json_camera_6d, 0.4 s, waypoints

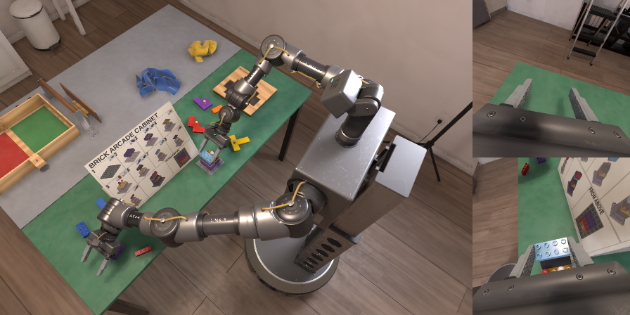R -129 -11 1380, -48 81 34, -76 -58 30, 62. L -532 398 1157, -48 87 12, -83 -49 25, 73. Base. Camera 1297, 3 -49 -87
{"right": {"position": [-0.129, -0.011, 1.380], "rotation": [-0.434, 0.113, -0.894, -0.761, -0.578, 0.296], "gripper": 0.062}, "left": {"position": [-0.532, 0.398, 1.157], "rotation": [-0.280, -0.023, -0.960, -0.831, -0.494, 0.255], "gripper": 0.073}, "base": [0.000, 0.000, 0.000]}

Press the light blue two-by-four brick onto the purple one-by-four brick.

{"right": {"position": [-0.127, -0.012, 1.382], "rotation": [-0.433, 0.113, -0.894, -0.760, -0.578, 0.295], "gripper": 0.053}, "left": {"position": [-0.532, 0.398, 1.156], "rotation": [-0.280, -0.023, -0.960, -0.831, -0.494, 0.255], "gripper": 0.073}, "base": [0.000, 0.000, 0.000]}
